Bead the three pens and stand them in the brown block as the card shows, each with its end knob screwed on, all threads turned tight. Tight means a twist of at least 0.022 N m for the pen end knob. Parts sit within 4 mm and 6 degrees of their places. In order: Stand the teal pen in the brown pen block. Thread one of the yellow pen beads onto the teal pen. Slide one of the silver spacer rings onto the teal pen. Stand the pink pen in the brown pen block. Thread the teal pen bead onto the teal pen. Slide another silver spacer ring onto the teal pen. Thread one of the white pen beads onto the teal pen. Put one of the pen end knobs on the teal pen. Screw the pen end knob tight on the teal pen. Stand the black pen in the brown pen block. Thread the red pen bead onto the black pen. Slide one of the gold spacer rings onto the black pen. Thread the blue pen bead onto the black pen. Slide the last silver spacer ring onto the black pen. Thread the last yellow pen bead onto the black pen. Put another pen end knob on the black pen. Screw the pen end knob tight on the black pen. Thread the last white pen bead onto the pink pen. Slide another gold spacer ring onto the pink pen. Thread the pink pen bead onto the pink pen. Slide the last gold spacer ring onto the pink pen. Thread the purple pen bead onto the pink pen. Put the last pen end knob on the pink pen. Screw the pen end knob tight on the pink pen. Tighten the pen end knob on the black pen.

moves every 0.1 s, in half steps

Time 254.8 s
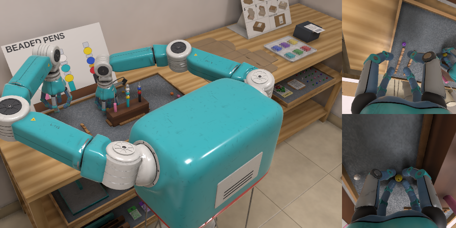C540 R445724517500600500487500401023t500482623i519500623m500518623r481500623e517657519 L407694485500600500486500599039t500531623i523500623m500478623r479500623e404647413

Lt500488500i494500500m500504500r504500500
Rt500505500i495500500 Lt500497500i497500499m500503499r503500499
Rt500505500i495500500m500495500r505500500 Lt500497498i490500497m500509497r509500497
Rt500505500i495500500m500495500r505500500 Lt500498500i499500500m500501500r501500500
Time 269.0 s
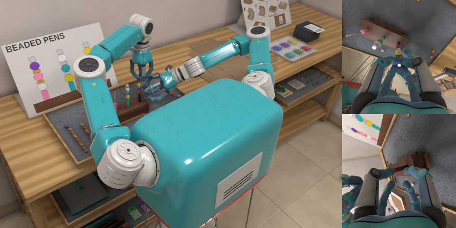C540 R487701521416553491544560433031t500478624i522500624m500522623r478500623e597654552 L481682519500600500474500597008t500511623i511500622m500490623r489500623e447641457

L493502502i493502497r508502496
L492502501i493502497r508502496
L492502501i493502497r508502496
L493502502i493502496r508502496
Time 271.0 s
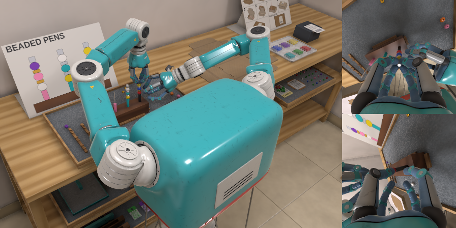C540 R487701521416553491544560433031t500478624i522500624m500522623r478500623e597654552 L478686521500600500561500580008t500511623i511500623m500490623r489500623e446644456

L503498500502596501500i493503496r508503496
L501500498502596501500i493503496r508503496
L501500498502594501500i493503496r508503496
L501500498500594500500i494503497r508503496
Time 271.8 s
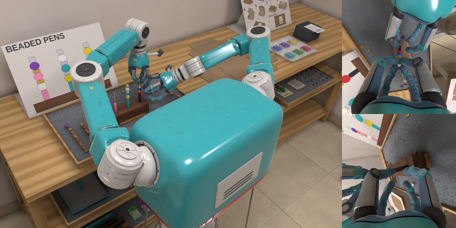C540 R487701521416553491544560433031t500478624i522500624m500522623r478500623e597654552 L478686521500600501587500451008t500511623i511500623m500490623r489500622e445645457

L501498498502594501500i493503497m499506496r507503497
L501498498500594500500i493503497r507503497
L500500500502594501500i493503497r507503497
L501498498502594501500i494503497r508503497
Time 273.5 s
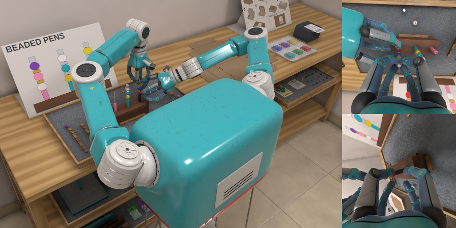C540 R485702521416553491544560433031t500478624i522500624m500522623r478500623e595656553 L478687521500600500499500400012t500513623i513500623m500488622r487500623e446646457

R488506499 L501496498497402500500t500503500i504500500m500497500
R488506499 L501496498500398500500t500502500m500498500
R488506496 L501496498500396500500m500498500r498500500
R488506496 L501496498498396499500t500501500i501500500m500498501
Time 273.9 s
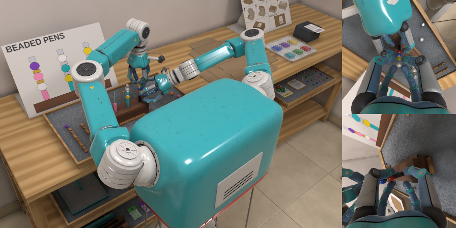C540 R482705521416553491545560433031t500478624i522500624m500522623r478500623e592658553 L478687521500600500568500427018t500516623i516500623m500485622r484500623e446645457

R488504499 L503496500498396499500
R491502498 L501496498500396500500
R494502498 L501496498500398500500
R497500498 L501498498498398499500
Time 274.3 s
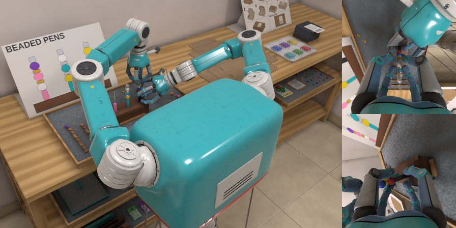C540 R480706521416553491544560433031t500478624i522500624m500522623r478500623e589660554 L478686521500600500600500496021t500517623i517500623m500483623r483500623e446644456

L501498498497396500500
L501498498497396500500e502506501
L501496498500398500500
L501498498500398500500
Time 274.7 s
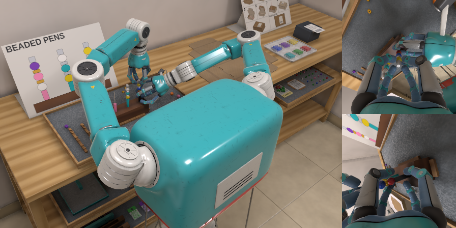C540 R479706521416553491544560433031t500478624i522500624m500522623r478500623e589660554 L478687521500600500580500560021t500517623i517500623m500483623r483500623e446644457

L501496498498396499500
L502498497497396500500
L501498498499396502500
L501496498500398500500
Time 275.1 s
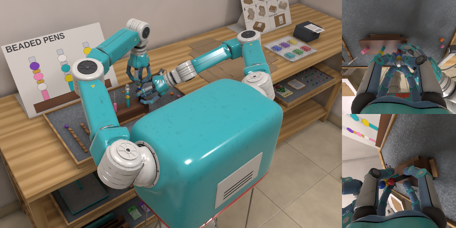C540 R479706521416553491544560433031t500478624i522500624m500522623r478500623e589660554 L478687521500600500514500599021t500517623i517500623m500483623r483500623e446643456

R501498498 L501496498498398499500
L501498498498396499500
L501498498499396502500
L501496498499398502500
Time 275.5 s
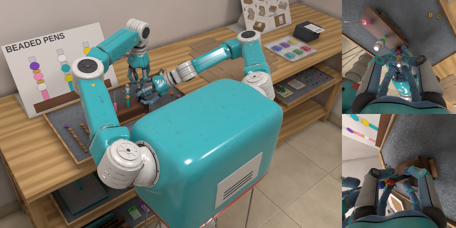C540 R479706521416553491544560433031t500478624i522500624m500522623r478500623e589660554 L478687521500600500433500574021t500517623i517500623m500483623r483500623e446641456

L501496498498398499500
L500498500498396499500
L500498500500396500500
L501496498500396500500
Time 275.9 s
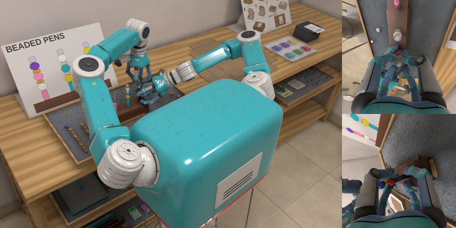C540 R479706521416553491544560433031t500478624i522500624m500522623r478500623e589660554 L478686521500600500400500505021t500517623i517500623m500483623r483500623e446640456

L501496498498398499500
L501498498498398499500
L502498497497404500500
L502496497499440502500
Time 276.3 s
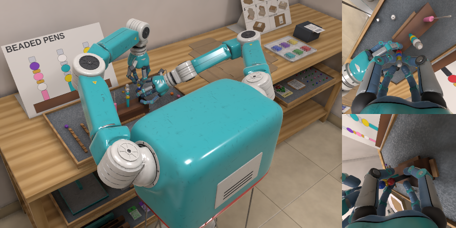C540 R479706521416553491544560433031t500478624i522500624m500522623r478500623e589660554 L478686521500600500424500435021t500517623i517500623m500483623r483500623e447638455

L503496500500478500500
L501498498
hold
Rt500505500i495500500m500495500r504500500 Lt500496500i496500500m500505500r504500500
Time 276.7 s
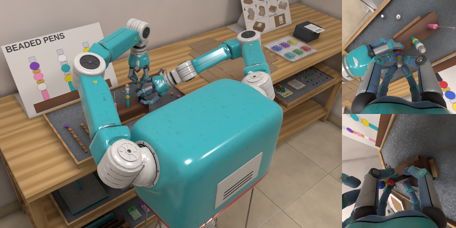C540 R479706521416553491544560433031t500478624i522500624m500522623r478500623e589660554 L478686521500600500431500428021t500517623i517500623m500483623r483500623e447638455

Rt500506500i494500500m500494500r505500500 Li495500500r505500500
Rt500506500i494500500r505500500 Lt500496500m500506500
Rt500506500i493500500m500494500r505500500 Lt500496500i495500500m500506499r505500500
Rt500506500i494500500m500494500r505500500 Lt500496500i495500500m500506500r505500500
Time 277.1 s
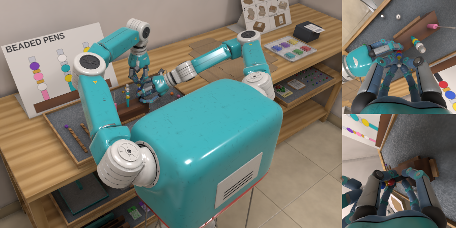C540 R479706521416553491544560433019t500485624i516500624m500517624r483500623e589660554 L478686521500600500430500428011t500513623i512500623m500488624r488500623e447638455

Rt500506500i493500500m500494500r505500500 Lt500496500i495500500m500506500r505500500
Rt500506499i493500499m500499499r506500499 Lt500498499i496500498m500504498r504500498
Rt500501499i498500499r504500500 Lt500495497i492500495m500509494r509500495
Rt500505497i493500496m500491496r506500497 Lt500493495i489500493m500511492r511500493
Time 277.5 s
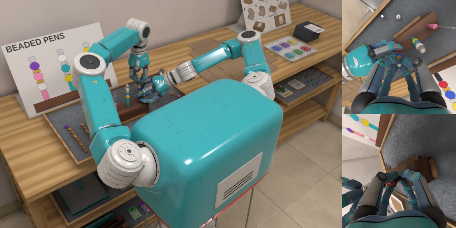C540 R480706521416553491544560433014t500489624i512500625m500516624r485500624e589660554 L478686521500600500430500428008t500512623i511500624m500490624r489500624e447638455

Rt500508495i488500493m500485493r511500494 Li490500494m500510494r510500494
Rm500486494 L501498498500508500500
Rt500508496 L501498498500544500500t500494497
L500496500502582501500
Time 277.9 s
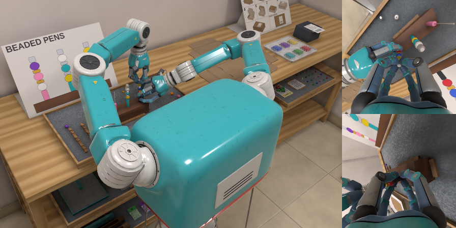C540 R479706521416553491545560433011t500489623i511500624m500514623r487500623e589660554 L478686521500600500421500439007t500511622i510500623m500490623r490500623e447638455

L500496500503598500500
L501496498503602500500
L500496497502604501500
L501496498502604501500
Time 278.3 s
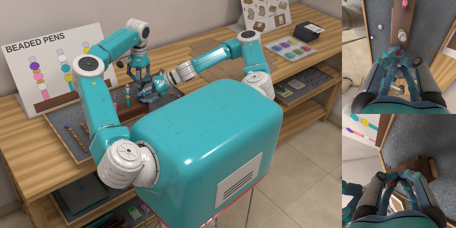C540 R479706521416553491545559433011t500489623i511500623m500514623r487500623e589660554 L478686521500600500401500511008t500511623i510500623m500490623r490500623e446640456

L500498500502602501500
L500498500502602501500
L501496498502604501500
L501496498503604500500
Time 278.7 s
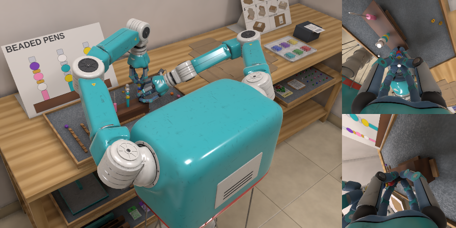C540 R479706521416553491545559433011t500489623i512500623m500514624r487500623e589660554 L478686521500600500437500578008t500511623i510500623m500490623r489500623e446641456

L501496498501602498500
L500496500500602500500
L501498498502604501500
L501498498503604500500
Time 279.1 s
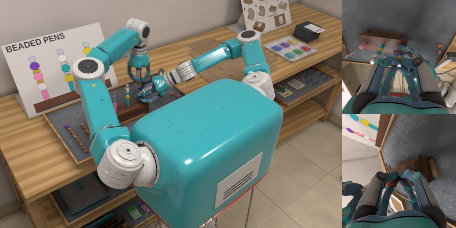C540 R479706521416553491545559433011t500489623i512500623m500514624r487500623e589660554 L478686521500600500510500600008t500511623i510500623m500490623r489500623e446642456

L501496498503602500500
L501496498502602501500
L501496498502604501500
L501496498503604500500
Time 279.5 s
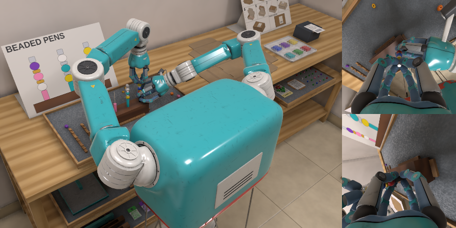C540 R479706521416553491545559433011t500489623i511500623m500514624r487500623e589660554 L478686521500600500577500564008t500511623i510500623m500490623r489500623e446643456

L500496500503602500500
L500496500502602501500
L501498498502602501500
L501496498500604500500
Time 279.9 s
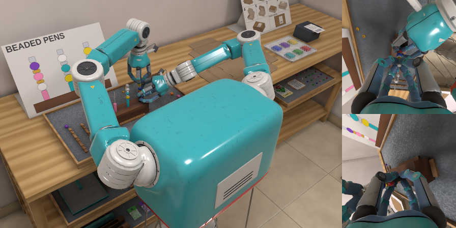C540 R479706521416553491545559433011t500489623i512500623m500514624r487500623e589660554 L478686521500600500600500492008t500511623i510500623m500490623r489500623e446644456

L501496498500604500500
Ri489501494r510501494 L501496498503602500500
L501496498503602500500
L500496500502604501500
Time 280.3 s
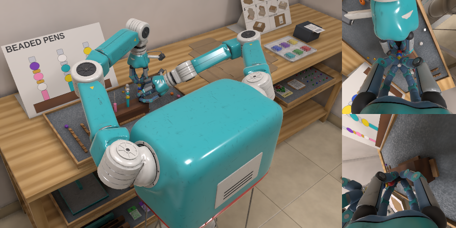C540 R479706521416553491545559433011t500489623i511500623m500514624r487500623e589660554 L478686521501600500572500431008t500511623i510500623m500490623r489500623e446645457

L501496498502604501500
L501496498502602501500
L498496499502602501500
L501496498502596501500
